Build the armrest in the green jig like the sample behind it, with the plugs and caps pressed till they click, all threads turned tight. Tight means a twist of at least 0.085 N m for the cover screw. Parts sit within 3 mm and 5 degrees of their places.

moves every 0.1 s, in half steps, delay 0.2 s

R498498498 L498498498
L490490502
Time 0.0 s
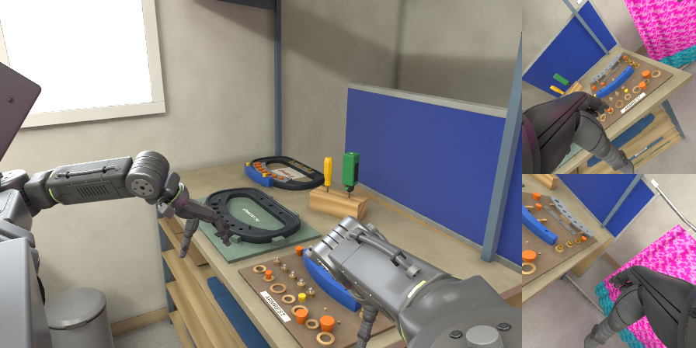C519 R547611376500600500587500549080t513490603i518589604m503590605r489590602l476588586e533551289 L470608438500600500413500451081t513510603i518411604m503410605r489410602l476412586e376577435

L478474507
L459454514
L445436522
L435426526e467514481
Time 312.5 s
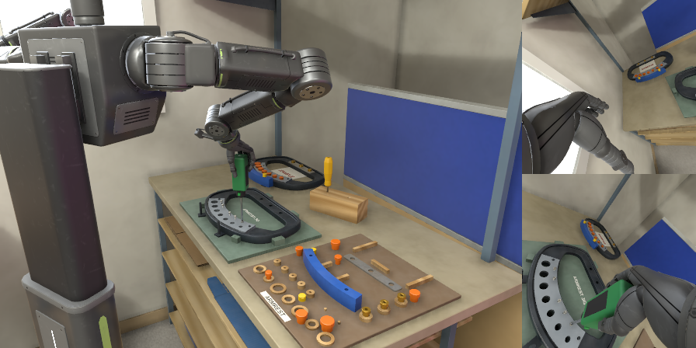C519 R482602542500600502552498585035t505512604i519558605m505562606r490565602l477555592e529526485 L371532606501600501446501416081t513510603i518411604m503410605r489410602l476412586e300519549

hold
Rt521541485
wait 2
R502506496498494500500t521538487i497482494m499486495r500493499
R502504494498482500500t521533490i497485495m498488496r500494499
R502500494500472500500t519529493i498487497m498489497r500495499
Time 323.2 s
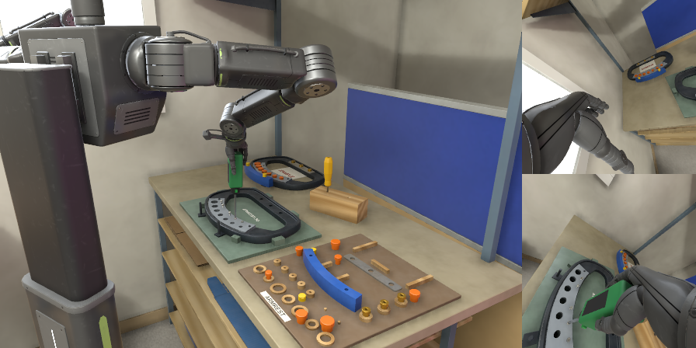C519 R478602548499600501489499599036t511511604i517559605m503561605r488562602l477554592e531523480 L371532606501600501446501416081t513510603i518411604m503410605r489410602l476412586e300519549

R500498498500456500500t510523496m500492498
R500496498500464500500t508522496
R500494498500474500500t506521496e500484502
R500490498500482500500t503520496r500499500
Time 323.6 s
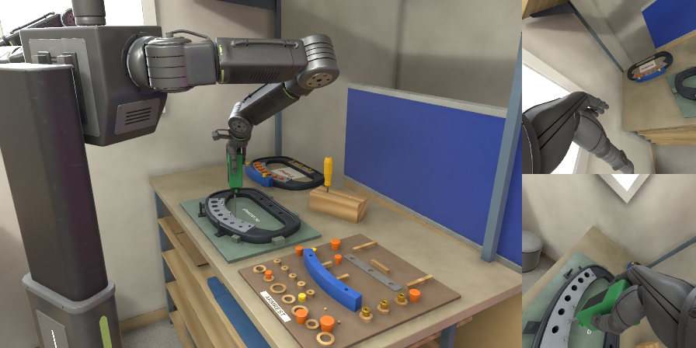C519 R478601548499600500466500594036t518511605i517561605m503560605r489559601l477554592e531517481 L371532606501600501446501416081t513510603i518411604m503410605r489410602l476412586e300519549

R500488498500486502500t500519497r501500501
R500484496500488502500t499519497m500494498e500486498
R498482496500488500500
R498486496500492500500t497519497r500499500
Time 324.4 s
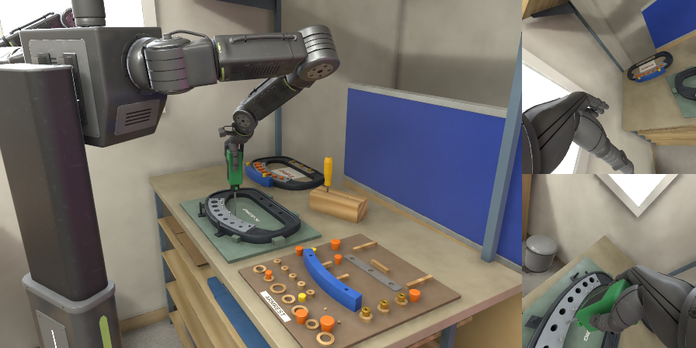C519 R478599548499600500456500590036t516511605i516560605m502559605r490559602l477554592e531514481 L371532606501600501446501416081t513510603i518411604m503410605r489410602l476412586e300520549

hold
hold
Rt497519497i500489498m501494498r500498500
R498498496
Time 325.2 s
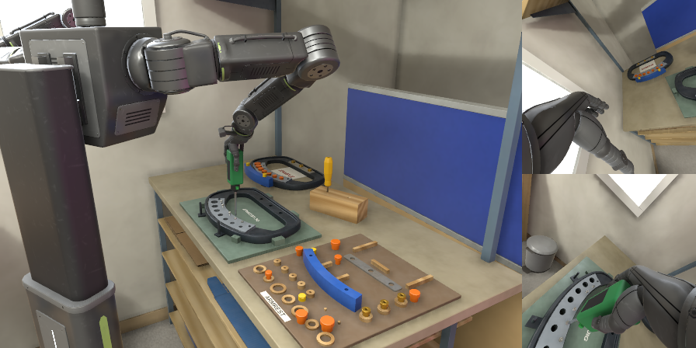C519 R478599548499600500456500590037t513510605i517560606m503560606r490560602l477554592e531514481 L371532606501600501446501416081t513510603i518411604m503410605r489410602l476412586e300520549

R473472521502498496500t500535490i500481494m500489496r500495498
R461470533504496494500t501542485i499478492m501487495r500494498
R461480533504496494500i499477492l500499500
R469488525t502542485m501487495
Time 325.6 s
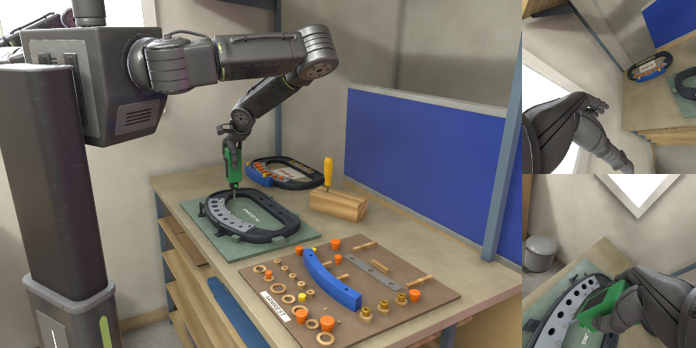C519 R475596551500600501455500590036t513511605i517560606m503560605r489559602l477554592e530513484 L371532606500600501446501416081t513510603i518411604m503410605r489410602l476412586e300520549

hold
hold
R500498498502500500500
hold
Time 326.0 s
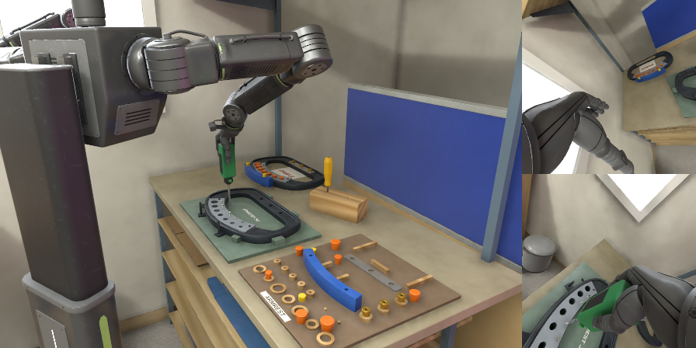C519 R471595554502600502454499589035t513511605i516560605m503560605r489559602l477553592e528514488 L371532606501600500446501416081t513510603i518411604m503410605r489410602l476412586e300520549

hold
hold
hold
hold
hold
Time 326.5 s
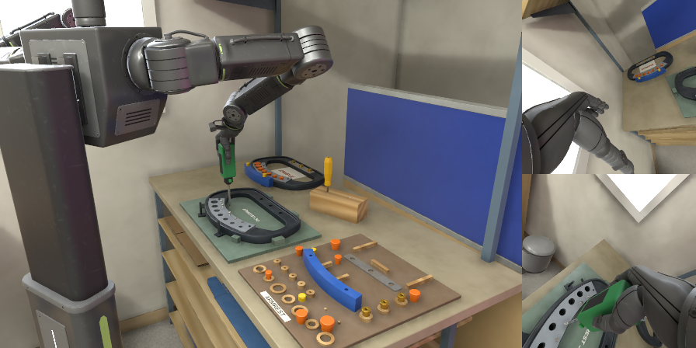C519 R471596555502600502454499589035t513511605i516560605m503560605r489559602l477553592e528514488 L371532606501600501446501416081t513510603i518411604m503410605r489410602l476412586e300520549

R502496496
Rt501541485
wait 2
R496504496
R494510494
R494512494
R496512494
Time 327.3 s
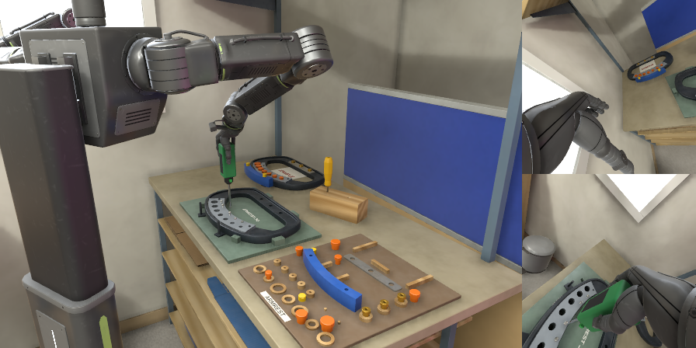C519 R471596554502600502454499589035t512511605i516560605m503560605r489559602l477553592e528515488 L371532606501600501446501416081t513510603i518411604m503410605r489410602l476412586e300520549

R498512494
R500510496
hold
Rt500541485
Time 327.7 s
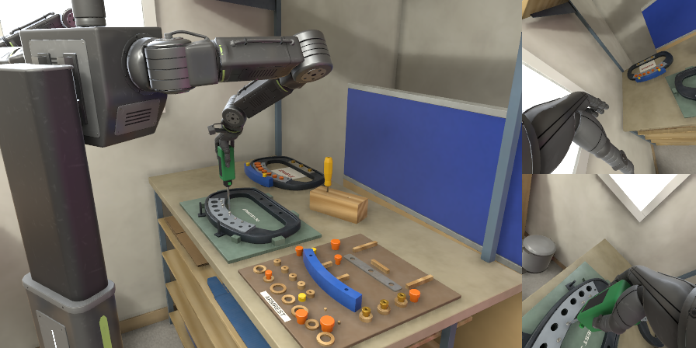C519 R470598554502600502454499589035t512511605i516560605m503560605r489559602l477553592e528517488 L371532606501600501446501416081t513510603i518411604m503410605r489410602l476412586e300520549

R500500496
hold
hold
hold
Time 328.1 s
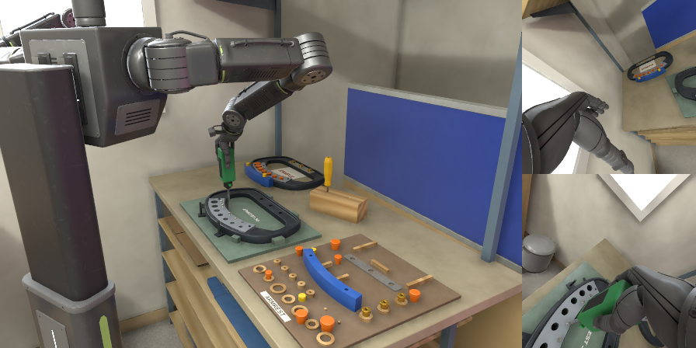C519 R471599554502600502454499589035t511511605i516560605m503560605r489560602l477553592e528518488 L371532606501600501446501416081t513510603i518411604m503410605r489410602l476412586e300520549

hold
R500502498
R500506498
R500512498
R500514496
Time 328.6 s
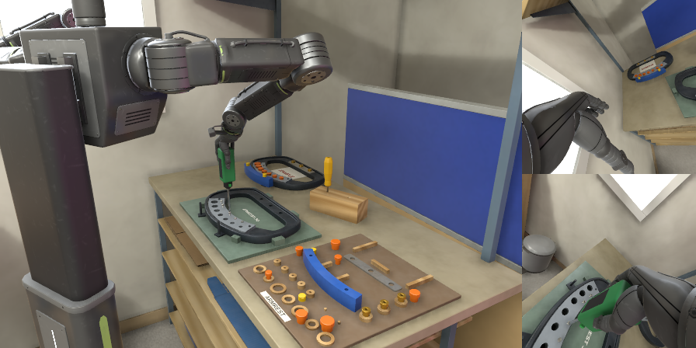C519 R470599554502600503454499589035t511511605i516560605m503560605r489560602l477553592e528518488 L371532606501600501446501416081t513510603i518411604m503410605r489410602l476412586e300520549

R502512496
R502510496
hold
hold
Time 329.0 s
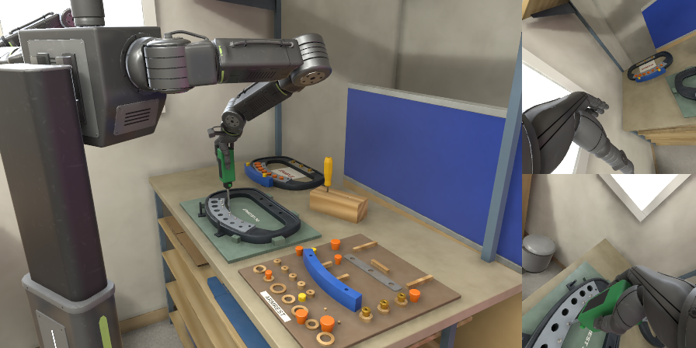C519 R470600554502600503454498589035t511511605i516559605m503560605r489560602l477553592e528518488 L371532605501600501446501416081t513510603i518411604m503410605r489410602l476412586e300520549

hold
hold
hold
hold
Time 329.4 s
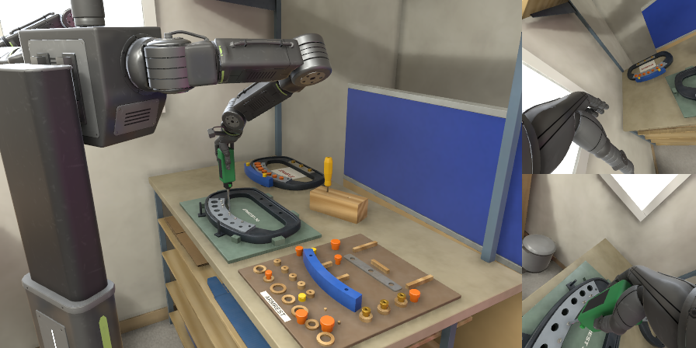C519 R470600554502600503454499589035t510511605i516559605m503560605r489560602l477553592e528518488 L371532606501600501446501416081t513510603i518411604m503410605r489410602l476412586e300520549

Rt503541485r501494499
hold
R502508496
hold
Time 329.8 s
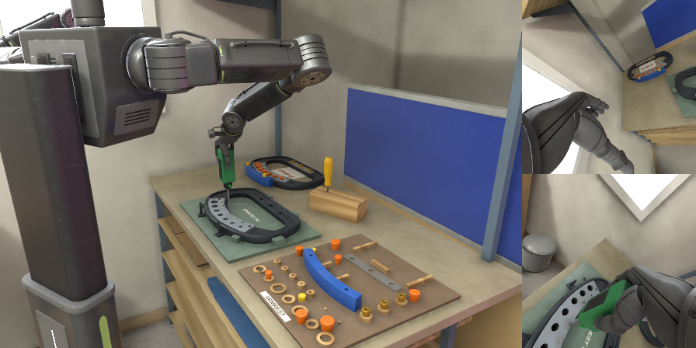C519 R470600554502600503454499589035t511511605i516559605m503560605r489560602l477553592e528519488 L371532606501600501446501416081t513510603i518411604m503410605r489410602l476412586e300520549

R502508496
hold
R502508496
hold
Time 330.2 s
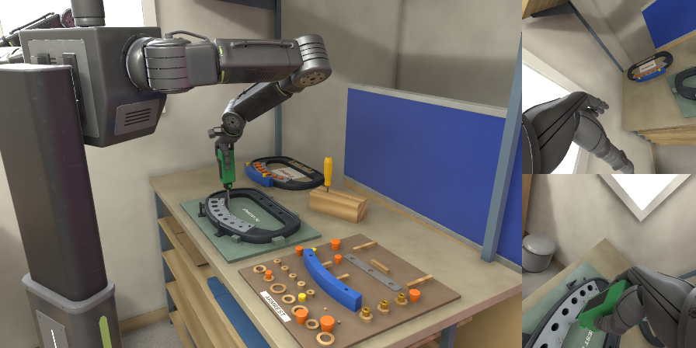C519 R470600554502600503454498589035t511511605i516559605m503560605r490560602l477553592e528519488 L371532606501600501446501416081t513510603i518411604m503410605r489410602l476412586e300520549

R502510496
Rt504541485r500494499
hold
hold
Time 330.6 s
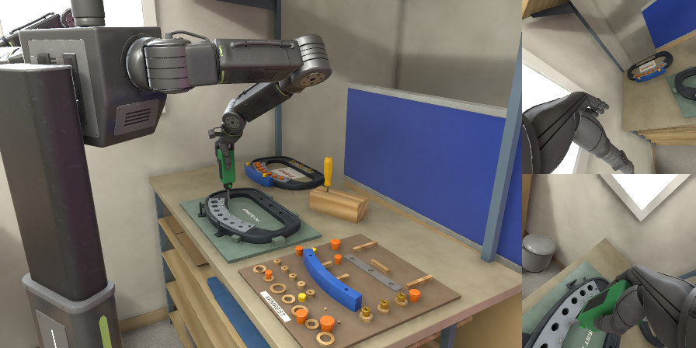C519 R470600554502600503454498589035t511511605i516559605m503560605r490560602l477553592e528519488 L371532606501600501446501416081t513510603i518411604m503410605r489410602l476412586e300520549

hold
hold
hold
R502508496
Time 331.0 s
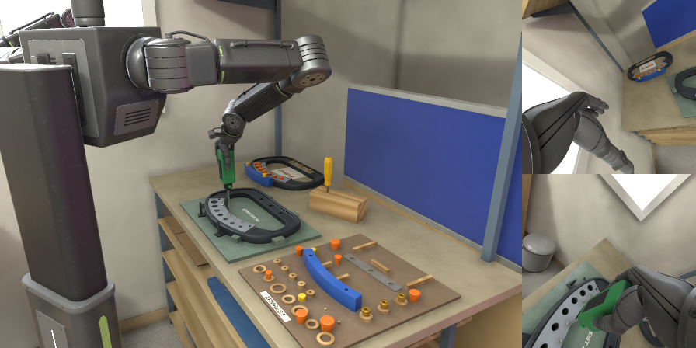C519 R470601554502600503454498589035t511511605i516560605m503560605r489560602l477553592e528519488 L371532606501600501446501416081t513510603i518411604m503410605r489410602l476412586e300520549

hold
R500510496
hold
hold
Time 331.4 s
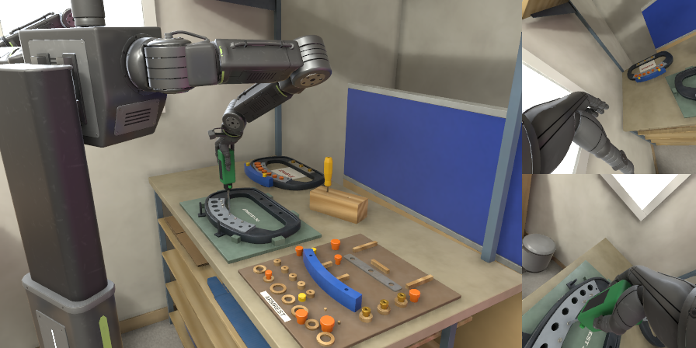C519 R470601554502600503454498589035t511511605i516560605m503560605r489560602l477553592e528519488 L371532606501600501446501416081t513510603i518411604m503410605r489410602l476412586e300520549

hold
hold
hold
R502508496
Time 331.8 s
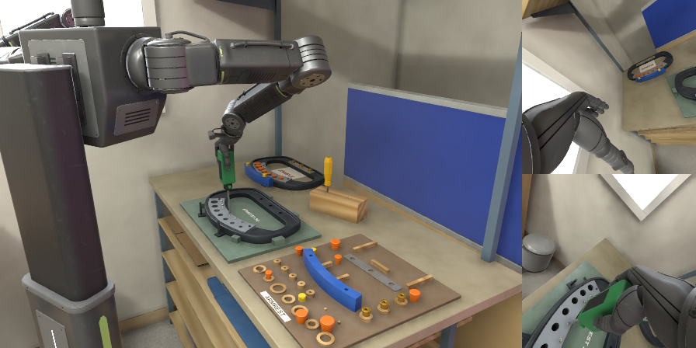C519 R470601554502600503454499589035t511511605i516560605m503560605r489560602l477553592e528519488 L371532606501600501446501416081t513510603i518411604m503410605r489410602l476412586e300520549

hold
R502510496
hold
hold
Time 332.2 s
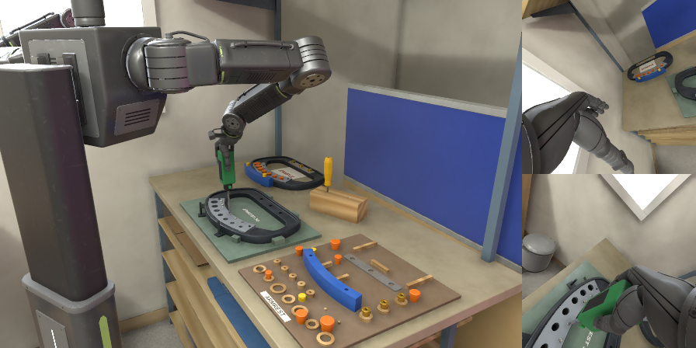C519 R470601554502600503454499589035t511511605i516560605m503560605r489560602l477553592e528520488 L371532606501600501446501416081t513510603i518411604m503410605r489410602l476412586e300520549

hold
hold
hold
R502508496
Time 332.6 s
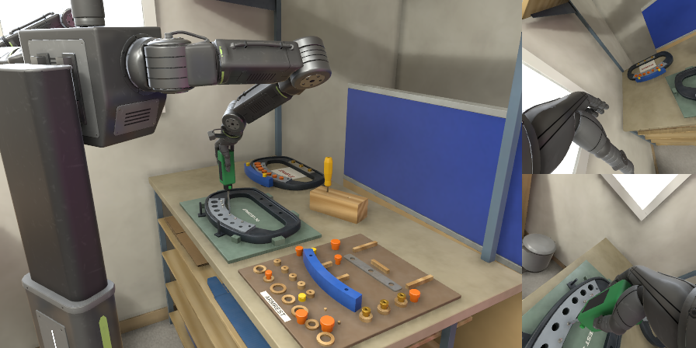C519 R470601554502600503454499589035t511511605i516560605m503560605r489560602l477553592e528520488 L371532606501600501446501416081t513510603i518411604m503410605r489410602l476412586e300520549

R502508496
Rt505541485
hold
R502508496
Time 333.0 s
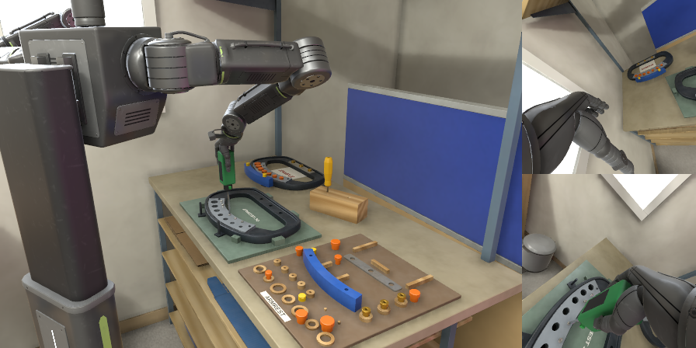C519 R470602554502600503454498589035t510511604i516559605m503560605r489560602l477553592e528520488 L371532606501600501446501416081t513510603i518411604m503410605r489410602l476412586e300520549

R502510496
hold
Rt509542485r500493498
hold
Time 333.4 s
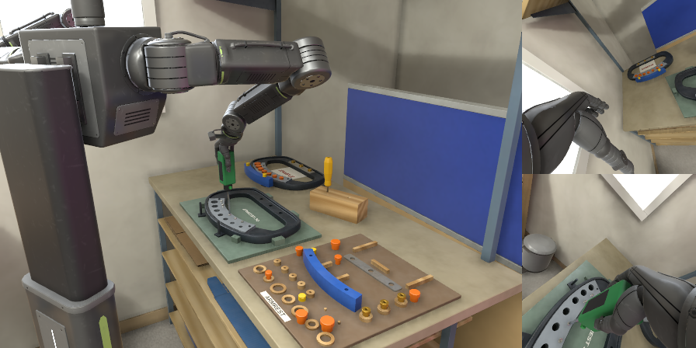C519 R470602554502600503453498588035t506511604i517558605m503561605r490563602l477553592e528520489 L371532606501600501446501416081t513510603i518411604m503410605r489410602l476412586e300520549

Rt517542486i500481493m500485495r499491498
R506508498
Rt518542485r499491498
hold
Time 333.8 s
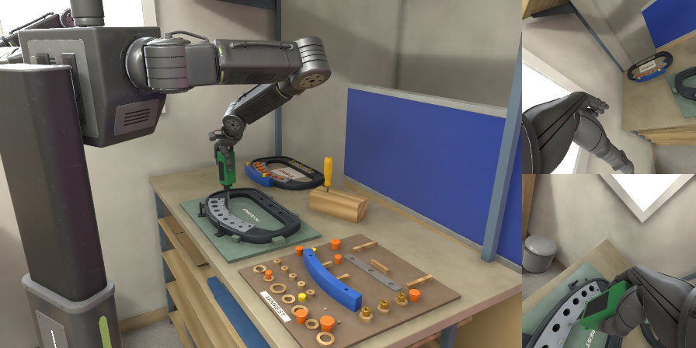C519 R470602554501600503452498588035t504511604i518557605m504561605r489564602l477553592e528520488 L371532606501600501446501416081t513510603i518411604m503410605r489410602l476412586e300520549

Rt518542485
Rt519543485
Rt520540487i498482494m499485495r501493498
Rt520535490i498485495m499487496e505532484
Rt519531492i498487496m499488496r501494499e507556470
Rt517528494i499488497m499489497r500495499e508580456
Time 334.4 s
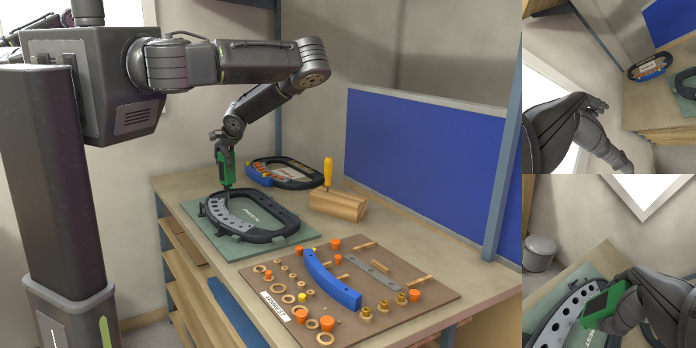C519 R470602554502600503452498588036t506511604i518558605m504561605r488564602l477553592e528520488 L371532606501600501446501416081t513510603i518411604m503410605r489410602l476412586e300520549

Rt516526495i499489497m499490497e504594450
Rt516525496i499490498e498600448
Rt516524496m499491498r501496499e492600450
R506506494498500500500t515523497i499491498e490582458
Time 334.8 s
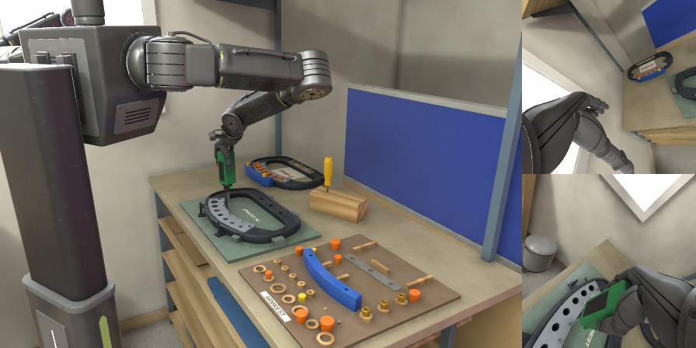C519 R470602554502600503452498588036t506511604i518558605m504561606r488564602l477553592e529532482 L371532606501600501446501416081t513510603i518411604m503410605r489410602l476412586e300519549

R506504494500490500500t515522497
R506502494500480500500
R504498494500472500500t514521497
R504498492500468500500
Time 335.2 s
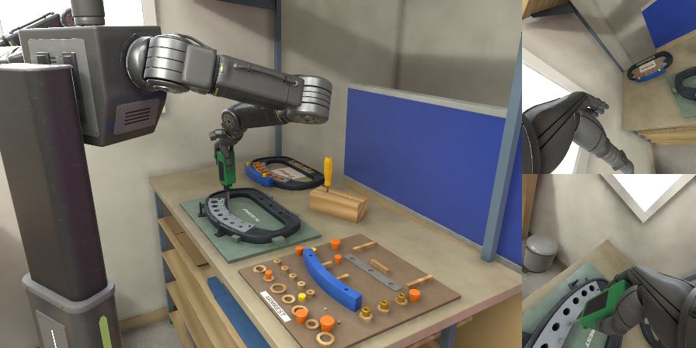C519 R470602554502600503448498585037t508511604i518559606m503562606r488564602l477553592e528540477 L371532606501600501446501416081t513510603i518411604m503410605r489410602l476412586e300519549

R504498492498466500500m500492498
R502496492500468500500
R502496494500474500500t508520496
R500492496500480500500i499488497
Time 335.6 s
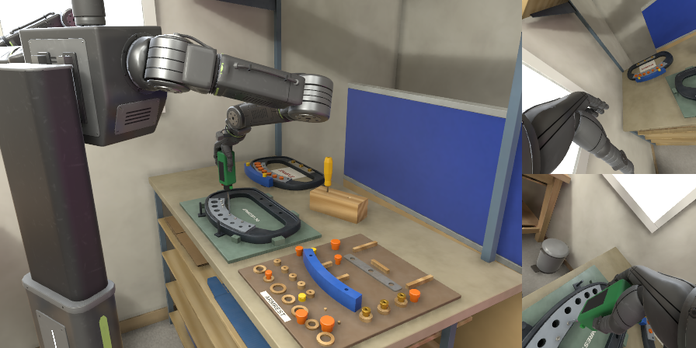C519 R471601553501600503433499574037t514511605i518560606m503561606r489561601l477553592e529537478 L371532606501600500446501416081t513510603i518411604m503410605r489410602l476412586e300519549

R500490496500484500500
R500486496500488500500t503519497i499487497m500493498r501500501
R500482496500488500500
R500482496t500519497r501500501
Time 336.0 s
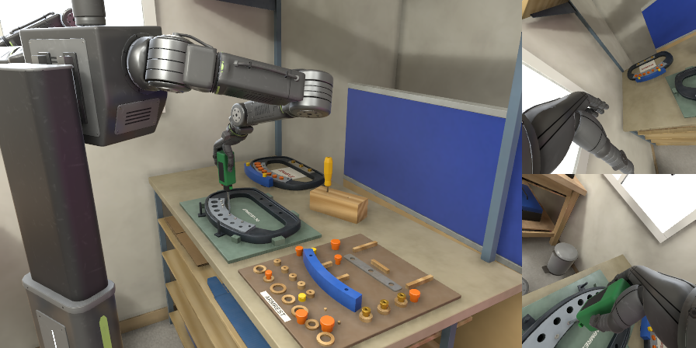C519 R471601553501600503426499568036t518511605i518561606m503560606r489560601l477553592e529536479 L371532606501600500446501416081t513510603i518411604m503410605r489410602l476412586e300520549

R500484496500494500500
Rt499519497r500498500
hold
Rt497519497
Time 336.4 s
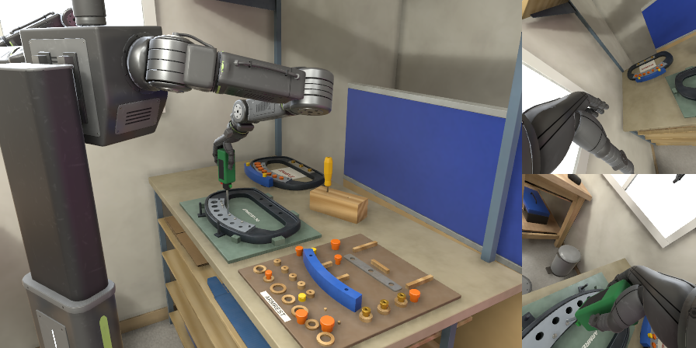C519 R471599553501600503423499564036t518511605i517561606m503559606r490560602l477553592e529534479 L371532606501600501446501416081t513510603i518411604m503410605r489410602l476412586e300519549

hold
Rt496519497r500498500
R496490504498500500500t497528493i500483495m501491497r500497499
R491476520494500500500t500540486i500477492m501488495r500495499
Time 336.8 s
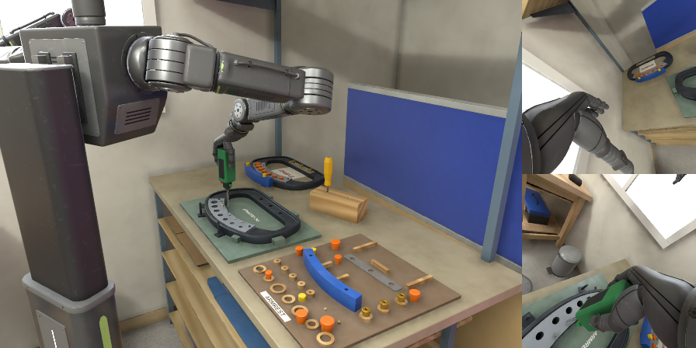C519 R471599553501600503423499564036t516511605i517560606m503559606r490559602l477553592e529534479 L371532606501600500446501416081t513510603i518411604m503410605r489410602l476412586e300519549

R482466543494500502500t501542484i500476491m501487495
R471468571t501542485
R465478583
R467492577502502500500r501494499e465502573
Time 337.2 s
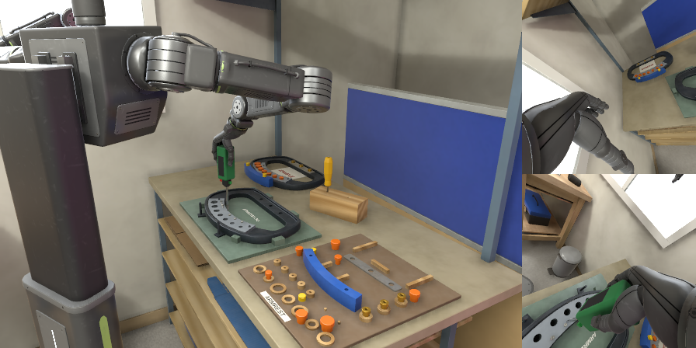C519 R469596557500600500423500564035t515512605i518560606m503559606r489559602l477553592e527533485 L371532606501600501446501416081t513510603i518411604m503410605r489410602l476412586e300519549

R474502555504502500500e472504553
R485502531
hold
hold
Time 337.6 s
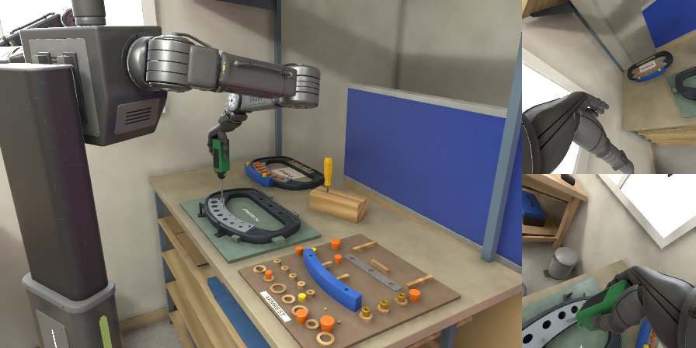C519 R465595569500600500423500564035t514511605i518560606m503559606r490559602l477553592e523534494 L371532606501600500446501416081t513510603i518411604m503410605r489410602l476412586e300520549

hold
Rt500542484r500494498
hold
R500500496502500498500
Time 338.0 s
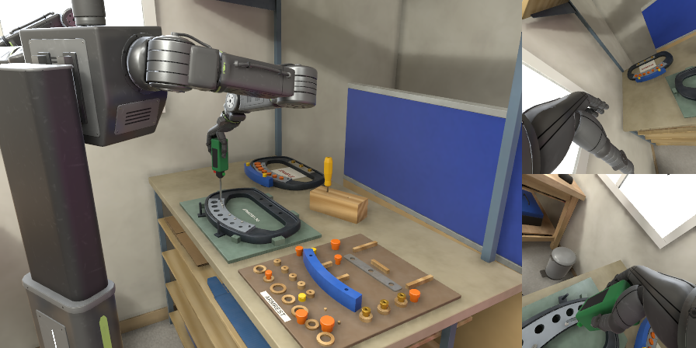C519 R464595570500600501424499564035t514511605i518560606m503559606r490559602l477553592e522534495 L371532606501600501446501416081t513510603i518411604m503410605r489410602l476412586e300520549

R500502494506500494500
R500502494508500494500
R500500494
hold
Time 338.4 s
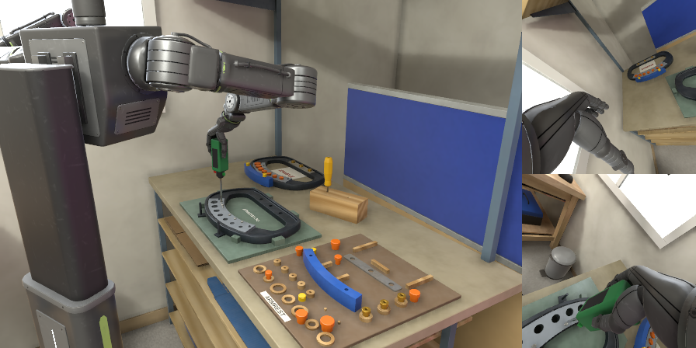C519 R464596570501600503424499564035t513511605i518560606m503559606r490559602l477553592e523534495 L371532606501600500446501416081t513510603i518411604m503410605r489410602l476412586e300520549

hold
hold
R498502496
R498506496
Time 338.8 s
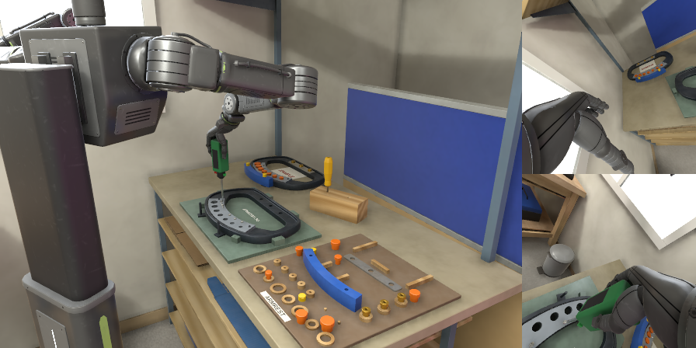C519 R464596570502600505424499564035t513511605i518560606m503559606r490559602l477553592e523534494 L371532606501600501446501416081t513510603i518411604m503410605r489410602l476412586e300520549

R498510496t500541485r500494499
R498510496
R500508496
R500508496
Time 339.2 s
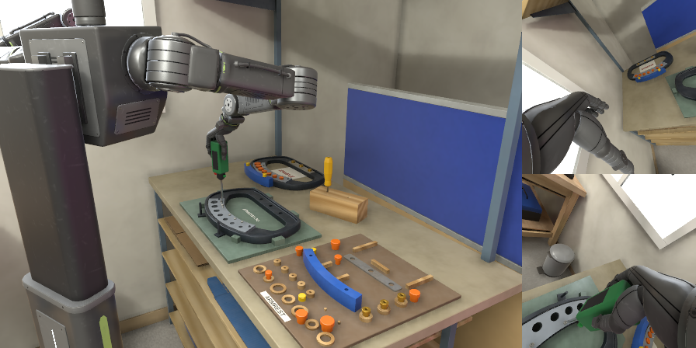C519 R464598569502600505424499564035t512511605i518559605m503560606r489560602l477553592e522535494 L371532606501600501446501416081t513510603i518411604m503410605r489410602l476412586e300520549

hold
hold
hold
hold
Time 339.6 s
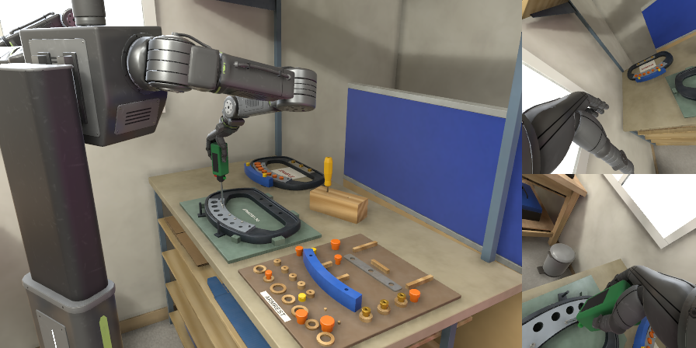C519 R464599569502600505424499564035t512511605i518559605m503559606r489560602l477553592e522536494 L371532606501600501446501416081t513510603i518411604m503410605r489410602l476412586e300520549

R500500496
R500504498
R500510498
R500514498
R502512496
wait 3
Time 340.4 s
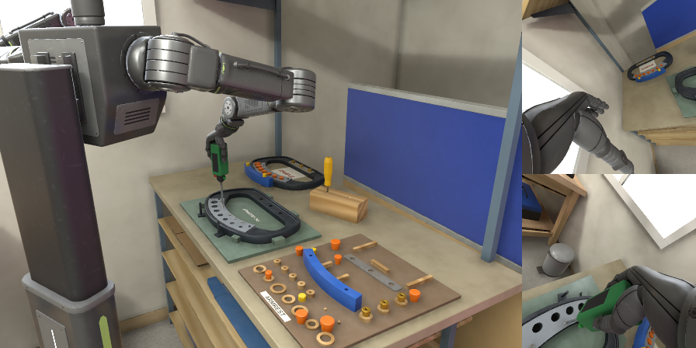C519 R463599569502600505423498564035t511511605i518559605m503559606r489560602l477553592e522536495 L371532605501600501446501416081t513510603i518411604m503410605r489410602l476412586e300519549

hold
R502508496
R502508496t503542485i498478492r501493498
hold
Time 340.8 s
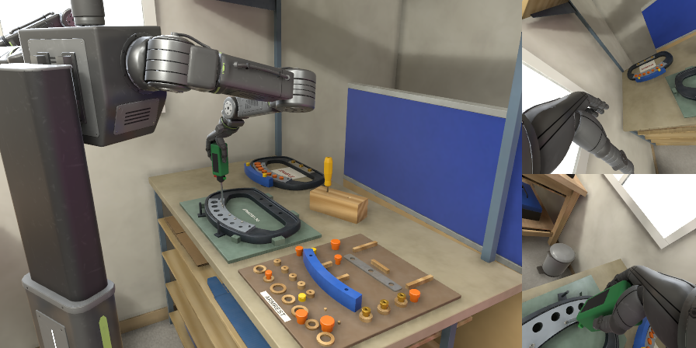C519 R464600570502600505423498564035t511511605i518559605m503559606r489560602l477553592e522536495 L371532606501600501446501416081t513510603i518411604m503410605r489410602l476412586e300519549

R502510496
hold
hold
hold
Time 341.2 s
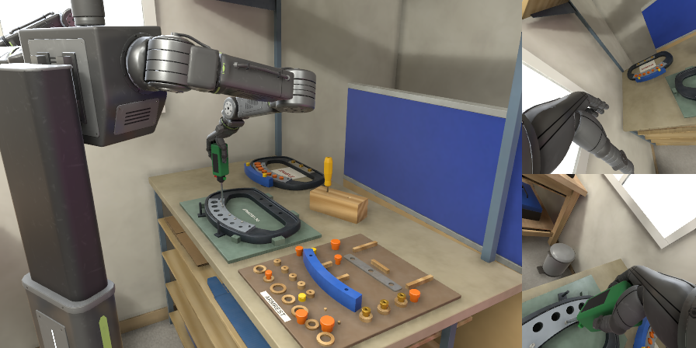C519 R464600569502600505423499564035t511511605i515559605m503559605r490559602l477553592e522536495 L371532606501600501446501416081t513510603i518411604m503410605r489410602l476412586e300519549

hold
R502510496
hold
hold
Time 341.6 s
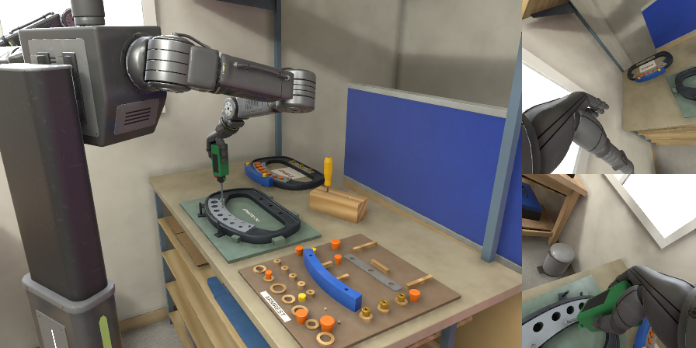C519 R464600569502600505423499564035t511511605i515559605m503559605r490559602l477553592e522537495 L371532606501600501446501416081t513510603i518411604m503410605r489410602l476412586e300519549

hold
R502510498
hold
hold
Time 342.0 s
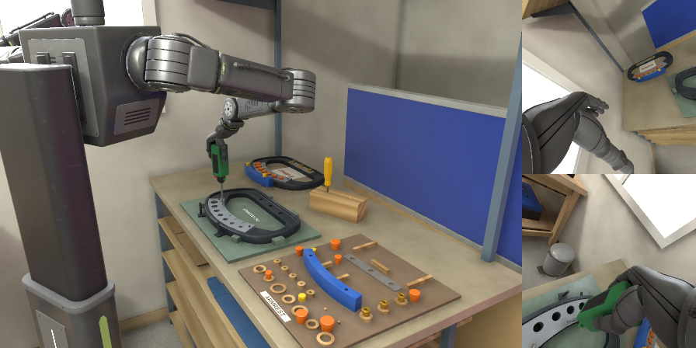C519 R464600569502600505423499564035t511511605i515559605m503559605r490559602l477553592e522537495 L371532606501600501446501416081t513510603i518411604m503410605r489410602l476412586e300519549

R502510496t504542485i502478493r500495499
hold
hold
hold
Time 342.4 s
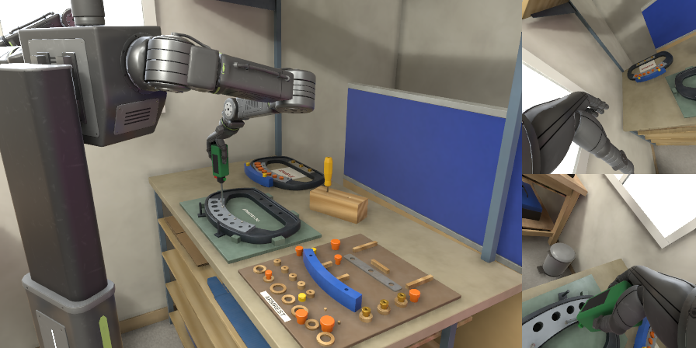C519 R464601570502600505423499564035t512511605i517559605m503559605r489559602l477553592e522537495 L371532606501600501446501416081t513510603i518411604m503410605r489410602l476412586e300519549

hold
R502510496
hold
hold
